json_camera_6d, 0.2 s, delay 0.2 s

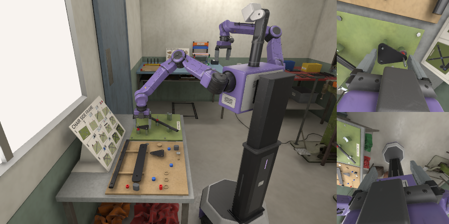R 386 -383 1425, -1 91 41, 88 -19 43, 94. L -172 96 1323, -1 91 41, -100 -1 0, 88. Base. Camera 702, 1 -91 -41
{"right": {"position": [0.386, -0.383, 1.425], "rotation": [-0.472, -0.368, 0.801, 0.882, -0.190, 0.432], "gripper": 0.094}, "left": {"position": [-0.172, 0.096, 1.323], "rotation": [-0.007, 0.415, -0.910, -1.000, -0.013, 0.002], "gripper": 0.088}, "base": [0.000, 0.000, 0.000]}

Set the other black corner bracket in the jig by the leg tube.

{"right": {"position": [0.387, -0.383, 1.424], "rotation": [-0.472, -0.368, 0.801, 0.882, -0.189, 0.432], "gripper": 0.094}, "left": {"position": [-0.161, 0.058, 1.279], "rotation": [-0.006, 0.414, -0.910, -1.000, -0.012, 0.002], "gripper": 0.088}, "base": [0.000, 0.000, -0.001]}
